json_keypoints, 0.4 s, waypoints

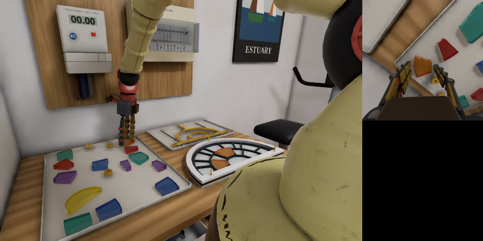R 762 -228 36, 15 4 -99, -49 87 -4, 65. Base. Camera 92 251 361, 57 -76 -30, -80 -60 0
{"arm": {"points": [743.4, -232.7, 154.1, 782.8, -265.5, 37.4, 741.3, -190.8, 33.8]}, "base": [0.0, 0.0, 0.000]}

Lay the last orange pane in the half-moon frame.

{"arm": {"points": [744.0, -232.5, 151.9, 778.8, -257.6, 34.9, 745.6, -198.9, 31.9]}}
